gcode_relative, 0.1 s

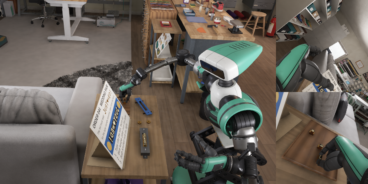R 590 -326 36, 1 18 -98, 100 -10 -1, 3, tips 15 34 125, 16 58 126, 6 44 71, -10 40 62, -22 39 56. L 401 446 377, 65 -75 11, -76 -65 1, 96, tips 15 12 123, 21 -106 124, 4 -106 125, -13 -107 122, -28 -104 102. Base. Camera 678 1100 1029, -10 -84 -54, -99 9 6

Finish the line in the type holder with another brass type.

T1 G91 G1 X-0.6 Y0.7 Z7.8 A0.0 B0.0 C0.0 S0.0
